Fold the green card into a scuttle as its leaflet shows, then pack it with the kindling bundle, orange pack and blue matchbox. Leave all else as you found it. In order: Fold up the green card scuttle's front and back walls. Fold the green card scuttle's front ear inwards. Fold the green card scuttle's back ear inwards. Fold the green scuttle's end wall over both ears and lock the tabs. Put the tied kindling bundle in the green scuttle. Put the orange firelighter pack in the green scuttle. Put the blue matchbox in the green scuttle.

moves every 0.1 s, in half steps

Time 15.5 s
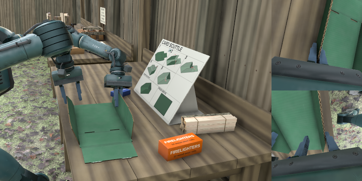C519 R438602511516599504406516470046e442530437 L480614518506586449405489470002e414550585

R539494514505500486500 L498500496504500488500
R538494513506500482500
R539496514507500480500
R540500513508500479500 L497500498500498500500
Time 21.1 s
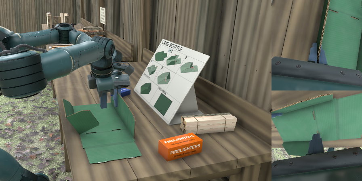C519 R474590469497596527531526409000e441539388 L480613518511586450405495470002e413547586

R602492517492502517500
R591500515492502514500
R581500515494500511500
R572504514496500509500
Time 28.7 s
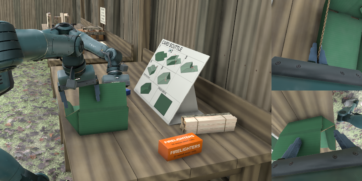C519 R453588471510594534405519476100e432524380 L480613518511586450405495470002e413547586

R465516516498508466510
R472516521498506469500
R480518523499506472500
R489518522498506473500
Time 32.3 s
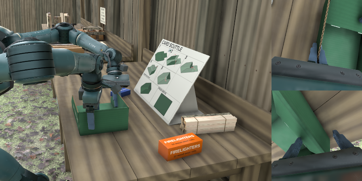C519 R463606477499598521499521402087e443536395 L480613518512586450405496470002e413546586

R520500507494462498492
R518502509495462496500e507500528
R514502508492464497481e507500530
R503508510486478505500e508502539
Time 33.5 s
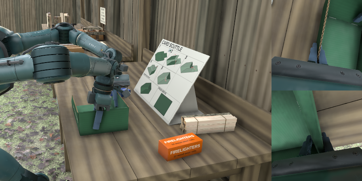C519 R462612476479598494530501405029e448541412 L480613518512586450405495470002e413546586

R504514488497500500490
R505512484496500499490
R506510479496500499490
R506508479493502500490
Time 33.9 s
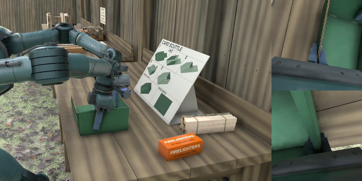C519 R463612475478598496531503405021e447541409 L480613518512586450405495470002e413546585

R505506484493502500490
R504500488493502500491
R502496491494502498492
R500494493496500499494
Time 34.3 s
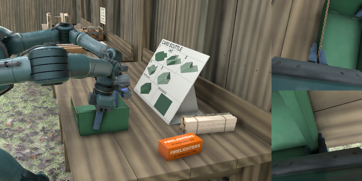C519 R463612473478597494530501405009e447541409 L480613517511586450405495470002e413546585

R501494496497500500495
R502496497498502499495
hold
hold
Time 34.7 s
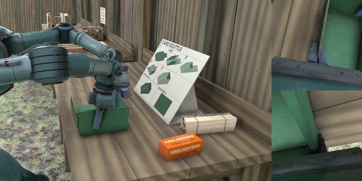C519 R463612473478597493531500405008e447541410 L479613517511586450405495470002e413546585

R500508500500502500509
R500518503
R500528503
R499538502500500500507
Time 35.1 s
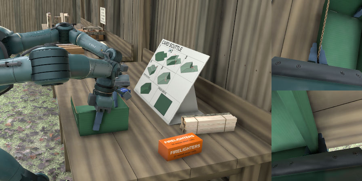C519 R463614473478597493531500405009e448542410 L480613517511586451405495470002e413546585

R499536502
R497534500
R496534499
R494532498498502506510
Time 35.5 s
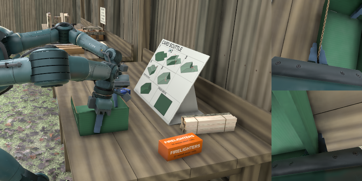C519 R464616474482598494531500405009e448542410 L479613517511586451405495470002e413546585

R493530500497502508508
R493530500497502510517 L502504504502500501532
R493526500
R491522498496500509518
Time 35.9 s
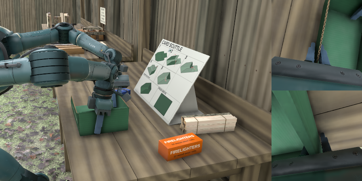C519 R464616474483598495530501405027e448543409 L479614518511587451405495469016e413547585

R491504498
R491488498e500494510
R494486501e498488509
Re500494507
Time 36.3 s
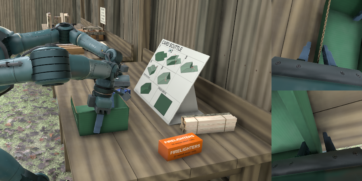C519 R463614474480598493531500405036e448541410 L480614518511587451405495470034e413546585

R500496500
hold
hold
hold
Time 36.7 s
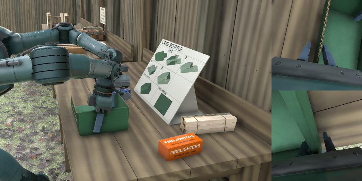C519 R463614474479597493531500405036e448541410 L480614518511587451405495470034e413546585

R500468500 L500468500
R500434500 L499434502
R500410500 L497406500e489458502
R505406496501502498540 L496400499e488454499
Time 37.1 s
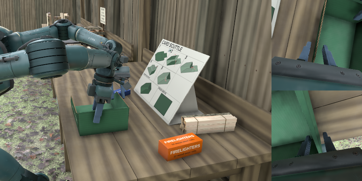C519 R463602474479598493531500405036e446536409 L480602518511587451405495469034e411541586

R523418480503506492540 L489398504502502501500e486452499
R543438460508510483540 L476408512506502502500
R559472444510514477537 L450444530515500504500
R568496436512518474500 L422482547525500506500
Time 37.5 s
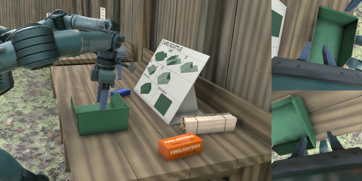C519 R471589466489599499524502403064e443529400 L474584521510589456405496470034e406532588

R570510433512518471500e478500429 L410510557530500507500
R570510433512518471500 L407518558531502508500
R570508433512516471500 L406522559531502508500
R570508433512516471500 L406520559530500507500e441494528
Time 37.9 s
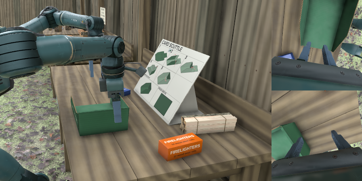C519 R486591452510599507512506401083e438530386 L455586534506597476405498470034e394530595

R567508433512518471500 L407520558530500507500e442498527
R564506438512516474500 L411518556528500509500e448502523
R555504446508514479500 L426518549524500508500
R541504458506510485500 L445514536518502506500
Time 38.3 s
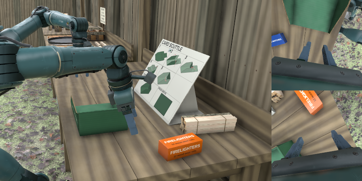C519 R499592438530595512502512401083e433534375 L438589545502600495405500469034e383530600

R522502477504506491500 L470508520510502503500
L488502506
hold
hold
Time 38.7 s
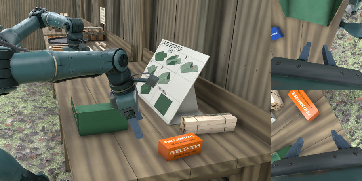C519 R501592435534593513500514401083e432535373 L434590548501600500405500470034e380531602

L500502500
hold
hold
R500500503 L500500500
hold
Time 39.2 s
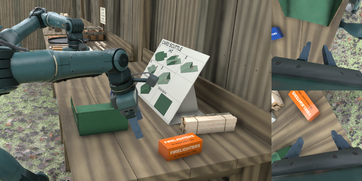C519 R501592436534593513500514401083e432535373 L434590548500600500405500470034e380531602

hold
hold
B503500503
B514498512
B530495524
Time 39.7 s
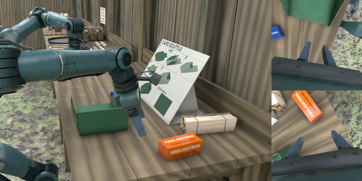C519 R505592439534593514502514401083e435535375 L435590549501600500405501468034e381531602

B545493535
B555492543
B558492546
B555493544
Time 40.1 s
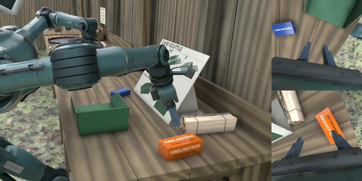C519 R532592458531593518514514402083e468535385 L448590559500600500410500456034e387531604

B547494538
B535495529
B520497516
hold
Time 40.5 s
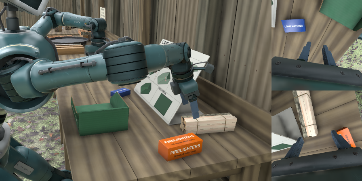C519 R546592471530593520521514403083e491535395 L455590566500600500413500450034e391531607

hold
hold
hold
hold
hold
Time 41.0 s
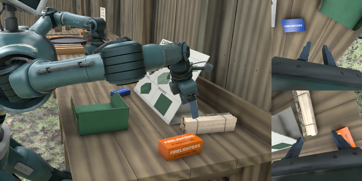C519 R545592471530593520521514403083e490535395 L455590566500600500413500450034e391531607

R521508516
R543514532
R558520546
R561520548500502497500
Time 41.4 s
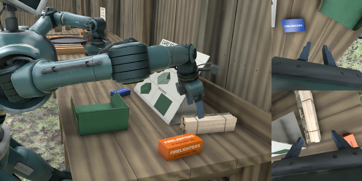C519 R553595476530593520521514403083e494537403 L455590566500600500413500450034e391531607

R555520544
R545514534
R526508519
hold
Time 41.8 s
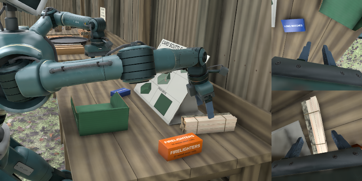C519 R562598483531593520520514403083e497540415 L455590566500600500413500450034e391531607

hold
hold
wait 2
R501500498
hold
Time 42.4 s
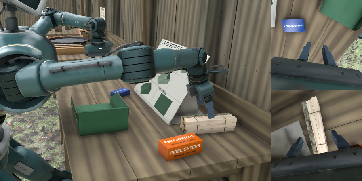C519 R562598483531593520520514403083e497540415 L455590566500600500413500450034e391531607

R501500498
hold
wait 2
R508522506
R514544511
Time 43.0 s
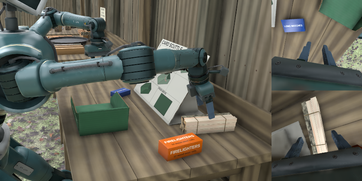C519 R563599483531593520520514403083e498541415 L455590566500600500413500450034e391531607

R516552512
R514546511500500500484
R513540510
R511534508
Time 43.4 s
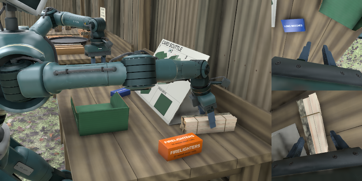C519 R566609485531593520520514403072e499547420 L455590566500600500413500450034e391531607

R508520506
hold
hold
R498498499500500500481
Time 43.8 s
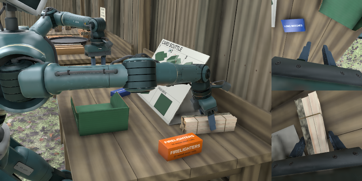C519 R567612486531593520520514403067e499549421 L455590566500600500413500450034e391531607

hold
R500500500
hold
R499500502
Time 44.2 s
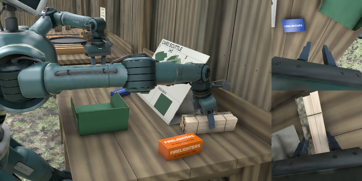C519 R567612486531593519520514403052e499548421 L455590566500600500413500450034e391531607

R501482498
R501460496500500500493
R503438492501500498504e496466492
R502434491
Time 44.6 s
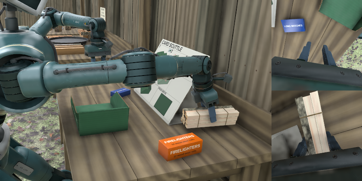C519 R567603485531593520520514403052e499545420 L455590566500600500413500450034e391531607

R502456494
hold
hold
hold
hold
